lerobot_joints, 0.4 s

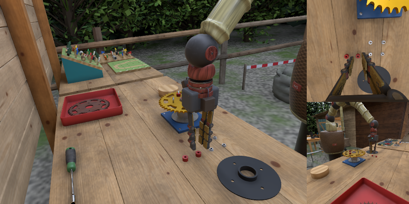R joints -30 49 30 58 -1 42 -87, 655 355 54, 1 0 -100, -89 -46 -1, 27. Torso joints 391. Base. Camera 715 882 435, 12 -90 -41, -99 -10 -8
{"j1.pos": -29.7, "j2.pos": 49.0, "j3.pos": 30.0, "j4.pos": 58.0, "j5.pos": -0.7, "j6.pos": 42.2, "j7.pos": -87.3, "grip.pos": 20, "t1.pos": 390.9, "forward.pos": 0.0, "left.pos": 0.0, "turn_left.pos": 0.0}

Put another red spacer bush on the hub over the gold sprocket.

{"j1.pos": -29.7, "j2.pos": 49.3, "j3.pos": 30.1, "j4.pos": 57.9, "j5.pos": -0.7, "j6.pos": 41.8, "j7.pos": -87.3, "grip.pos": 20, "t1.pos": 390.9, "forward.pos": 0.0, "left.pos": 0.0, "turn_left.pos": 0.0}
